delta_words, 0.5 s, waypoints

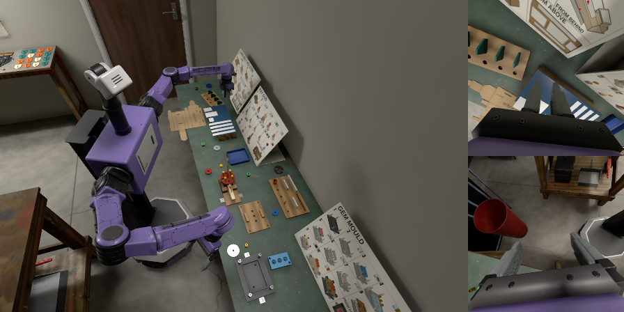R -104 966 283, -44 83 -35, -62 1 79, 94. L -10 1029 1347, 1 100 0, 70 -1 -72, 22. Base. Camera 1171, 3 78 63, 100 -4 0

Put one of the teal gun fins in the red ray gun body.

R right 0 L left 27 down 56 away 81 tipnear 3 cw 10 tipleft 4 B500500500
